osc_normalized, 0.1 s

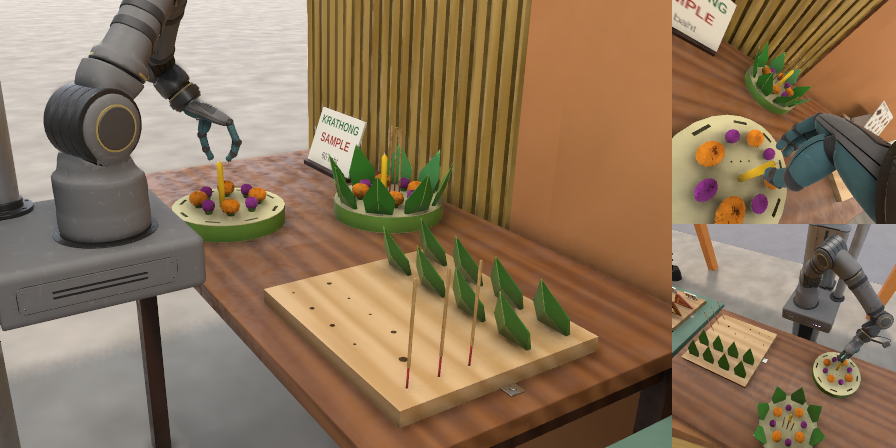R 354 286 119, 4 -3 -100, 80 -60 5, 26, tips 13 20 104, 18 59 105, 4 59 105. Base. Camera -148 -1013 507, 48 80 -36, 86 -51 0

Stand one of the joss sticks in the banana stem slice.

[0.001, 0.001, 0.065, 0.000, 0.000, 0.000, 0.33, 0.000, 0.000, 0.000, 0.000, 0.000, 0.000, 0.000, 0.000, 0.000, 0.000, 0.000, 0.000]
